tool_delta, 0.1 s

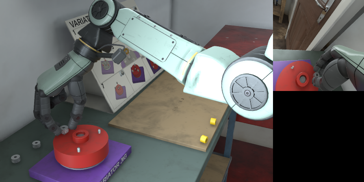R -165 380 619, 1 100 -1, -94 0 -35, 15, tips 20 39 148, 31 73 149, 7 73 150, -14 52 67. Camera 1278, 0 43 90, 100 0 0

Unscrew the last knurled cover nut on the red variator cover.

R500501500500499536504t500498500i500502500m500502500r500499500
